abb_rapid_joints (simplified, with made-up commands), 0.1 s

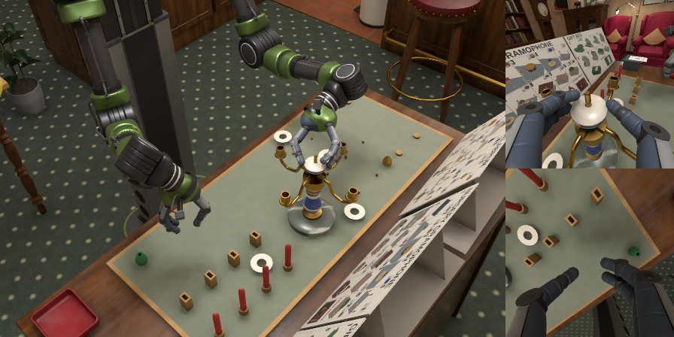R joints 22 12 109 39 -105 119, 525 -329 162, 1 -3 -100, -57 -82 2, 31, tips 0 -25 145, 12 24 146, -12 24 147. L joints -4 22 83 70 -99 19, 659 -22 233, 54 -77 -34, -84 -52 -15, 42, tips 0 32 145, 12 -22 145, -12 -33 147. Torso joints 718. Base. Camera 1182 -725 1112, -50 48 -72, 72 70 -4
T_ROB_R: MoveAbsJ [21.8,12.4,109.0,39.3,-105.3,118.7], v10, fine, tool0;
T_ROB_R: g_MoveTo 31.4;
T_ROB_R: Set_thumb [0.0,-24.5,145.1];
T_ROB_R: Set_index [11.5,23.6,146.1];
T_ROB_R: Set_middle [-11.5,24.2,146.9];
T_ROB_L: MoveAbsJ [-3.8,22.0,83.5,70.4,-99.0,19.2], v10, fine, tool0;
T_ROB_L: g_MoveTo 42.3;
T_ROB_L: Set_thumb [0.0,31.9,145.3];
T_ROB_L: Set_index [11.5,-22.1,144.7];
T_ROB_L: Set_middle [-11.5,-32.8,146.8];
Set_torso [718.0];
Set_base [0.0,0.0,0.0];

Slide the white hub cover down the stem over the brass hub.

T_ROB_R: g_MoveTo 31.2;
T_ROB_R: Set_thumb [0.0,-24.6,145.1];
T_ROB_R: Set_index [11.5,23.7,146.0];
T_ROB_L: MoveAbsJ [-3.7,21.5,80.8,69.9,-98.0,16.2], v150, fine, tool0;
T_ROB_L: g_MoveTo 27.1;
T_ROB_L: Set_thumb [0.0,23.7,143.6];
T_ROB_L: Set_index [11.5,-21.7,144.6];
T_ROB_L: Set_middle [-11.5,-21.2,144.7];
